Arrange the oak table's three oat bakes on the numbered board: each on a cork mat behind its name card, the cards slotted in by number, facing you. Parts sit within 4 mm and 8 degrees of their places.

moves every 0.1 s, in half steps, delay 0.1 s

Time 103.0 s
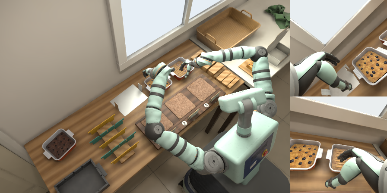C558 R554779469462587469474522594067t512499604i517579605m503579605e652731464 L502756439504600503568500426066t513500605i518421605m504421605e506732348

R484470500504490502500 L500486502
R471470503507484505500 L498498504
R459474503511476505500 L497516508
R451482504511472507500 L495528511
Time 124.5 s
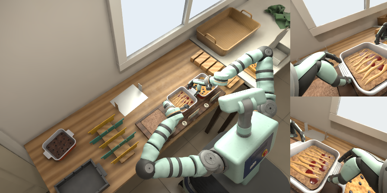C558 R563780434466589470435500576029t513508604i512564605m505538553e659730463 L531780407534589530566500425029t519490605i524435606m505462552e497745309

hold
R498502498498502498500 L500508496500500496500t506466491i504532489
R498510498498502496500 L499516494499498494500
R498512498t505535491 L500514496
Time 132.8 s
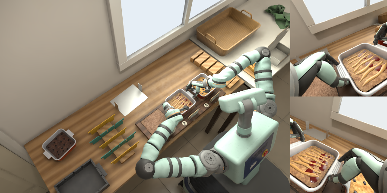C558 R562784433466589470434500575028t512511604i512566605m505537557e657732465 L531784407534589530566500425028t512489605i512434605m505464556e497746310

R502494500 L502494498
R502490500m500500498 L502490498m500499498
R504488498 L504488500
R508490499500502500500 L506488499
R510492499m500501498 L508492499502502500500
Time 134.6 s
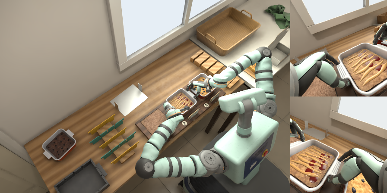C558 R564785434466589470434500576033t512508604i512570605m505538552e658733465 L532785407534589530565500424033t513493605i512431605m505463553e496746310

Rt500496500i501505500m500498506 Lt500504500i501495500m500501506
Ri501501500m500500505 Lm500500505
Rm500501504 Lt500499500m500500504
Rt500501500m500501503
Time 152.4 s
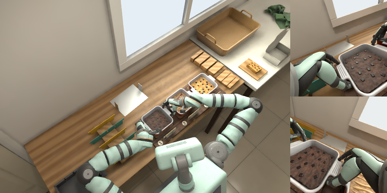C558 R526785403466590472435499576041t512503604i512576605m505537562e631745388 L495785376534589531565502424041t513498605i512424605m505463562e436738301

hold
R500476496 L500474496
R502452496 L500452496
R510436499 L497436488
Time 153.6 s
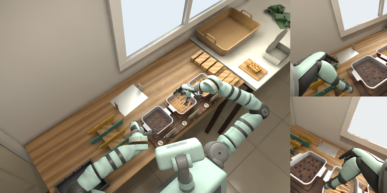C558 R542753406465589472435499576052t512496604i512584605m505537562e637745382 L489753361534589532565502424052t512505605i512416605m505463562e434723281

hold
hold
hold
hold
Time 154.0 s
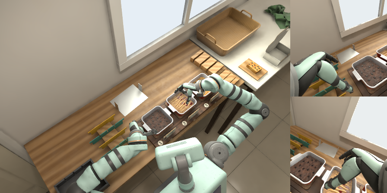C558 R542752407466589472435499576052t512496604i512584605m505537562e637745382 L489752361534589531565502424052t512505605i512416605m505463562e434723279

hold
hold
hold
hold
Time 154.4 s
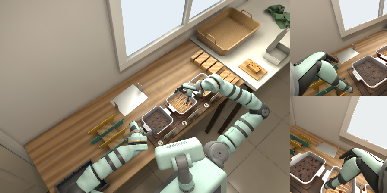C558 R542752407466590472435499576052t512496604i512584605m505537562e637745382 L489752361534589531565502424052t512505605i512416605m505463562e434723279

hold
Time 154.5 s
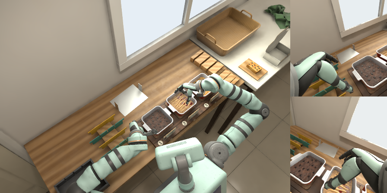C558 R542752407466590472435499576052t512496604i512584605m505537562e637745382 L489752361534589531565502424052t512505605i512416605m505463562e434723279

hold
R500496496
done
